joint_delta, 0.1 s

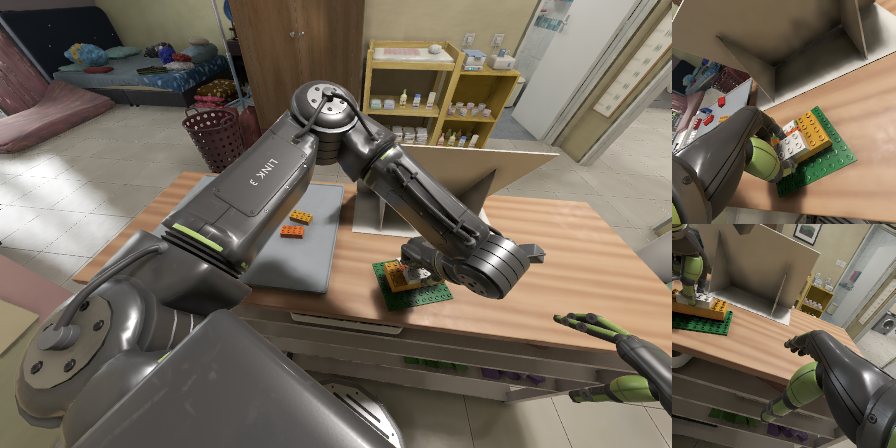R joints -13 57 12 132 -110 53 -166, 392 -242 71, 15 39 -91, 91 31 28, 96, tips 15 -12 123, 21 106 124, 4 106 125, -13 107 122, -28 104 102. L joints 104 7 -110 110 76 -99 146, 412 30 68, 0 1 -100, -72 -70 -1, 17, tips 16 -25 124, 15 -69 125, 6 -45 62, -10 -43 56, -22 -42 51. Torso joints 341. Base. Head 33 47. Camera 88 42 509, 57 38 -73, 55 -84 0

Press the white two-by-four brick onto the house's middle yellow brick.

L509504509504509494495507t500506500i500494500m500500502r500500501l500501502 B500500500
